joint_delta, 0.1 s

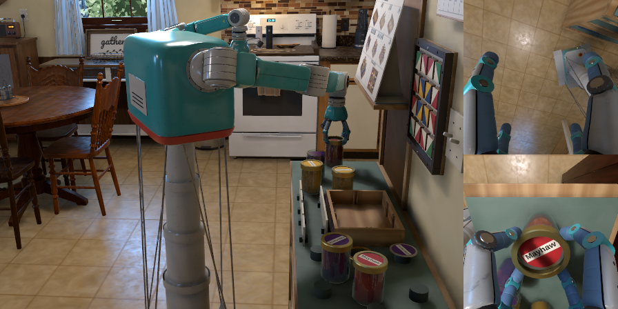R joints 78 16 -75 45 -97 80 -61, 570 -82 117, 0 1 -100, 26 -97 -1, 67, tips 0 -40 123, 40 0 123, 0 40 123, -40 0 123. L joints 60 76 -39 116 -82 105 -5, 390 341 319, 0 0 -100, 53 -85 0, 126, tips 0 73 123, 73 0 123, 0 -73 123, -73 0 123. Torso joints 578. Base. Camera -527 -1585 687, 39 86 -32, 91 -42 -2

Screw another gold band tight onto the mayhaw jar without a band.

R493493498488497493548485t500512497i482500496m500482496r518500497 L500499500499500500500500
